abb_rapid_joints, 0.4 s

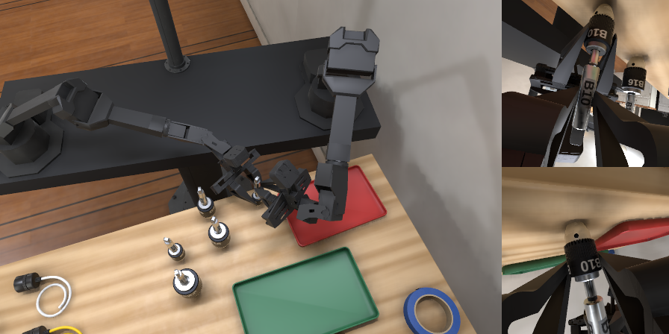R joints 74 60 46 -64 35 78, 367 193 43, 70 54 -46, -61 80 0, 29. L joints 19 30 90 52 97 -130, 370 197 107, -63 -62 -47, 70 -72 2, 16. Camera 737 149 865, -49 4 -87, 15 99 -4
T_ROB_R: MoveAbsJ [73.5,59.6,46.4,-64.5,35.4,78.4], vmax, fine, tool0;
T_ROB_R: g_MoveTo 29.1;
T_ROB_L: MoveAbsJ [18.5,29.9,89.6,52.4,96.7,-129.6], vmax, fine, tool0;
T_ROB_L: g_MoveTo 15.5;

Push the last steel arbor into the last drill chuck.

T_ROB_R: g_MoveTo 25.1;
T_ROB_L: MoveAbsJ [18.5,30.4,90.1,52.3,95.9,-130.8], vmax, fine, tool0;
T_ROB_L: g_MoveTo 11.5;
